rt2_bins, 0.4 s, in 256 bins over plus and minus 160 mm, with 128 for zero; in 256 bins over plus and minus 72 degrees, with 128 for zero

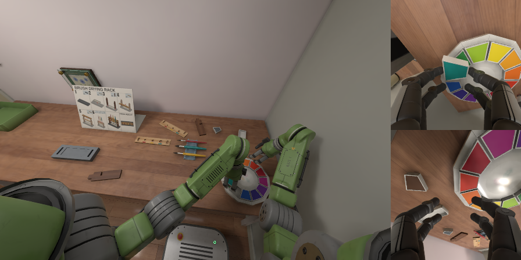R 526 -277 91, 22 28 -93, -80 61 0, 60, tips 18 -38 146, 18 38 146, -18 37 146, -18 -38 146. L 362 -143 88, -8 -17 -98, 91 -42 0, 43, tips 18 29 147, 18 -30 147, -18 -27 146, -18 26 146. Base. Camera 111 8 716, 66 8 -75, 12 -99 0

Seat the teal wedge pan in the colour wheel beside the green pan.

0 128 128 128 128 128 128 133 128 128 128 128 128 128 128 128 128 128 128 128 109 102 118 115 134 110 199 128 128 128 128 128 128 128 128 128 128 128 128 128 128 128
